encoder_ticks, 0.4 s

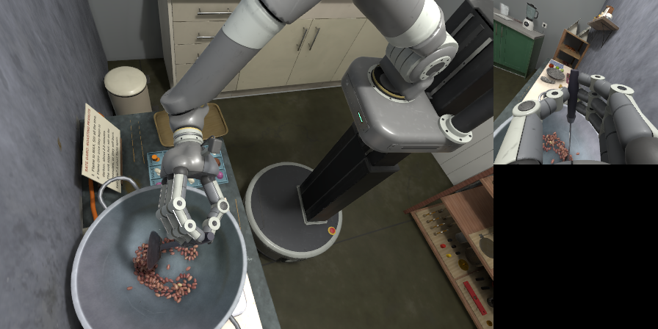R joints -12 53 -2 96 -57 -99 127, 603 371 444, -6 99 -13, 90 11 42, 9, tips 0 -22 175, 30 11 178, 0 11 178, -30 10 177. Torso joints 955. Base. Camera 615 505 950, -21 -47 -86, -98 11 18
1915,2646,2020,3142,1398,927,3488,9,0,-22,175,30,11,178,0,11,178,-30,10,177,955,0,0,2048

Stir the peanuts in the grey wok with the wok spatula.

1875,2623,1962,3120,1334,987,3494,0,0,6,163,30,-4,171,0,-8,168,-30,-4,171,955,0,0,2048
